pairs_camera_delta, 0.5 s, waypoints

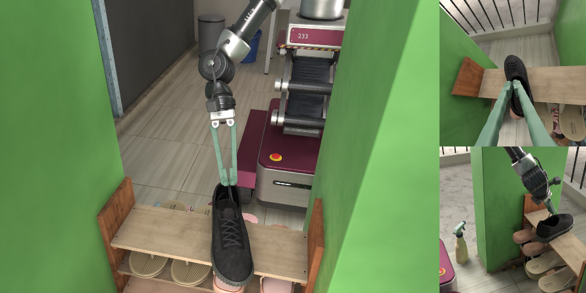R 21 74 763, 11 99 -7, -99 11 3, 0. Camera 1017, 1 -84 -55

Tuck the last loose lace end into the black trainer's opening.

position x=+0 y=+42 z=+27 rotation rx=-0.2 ry=+0.0 rz=+0.2 grip=+1
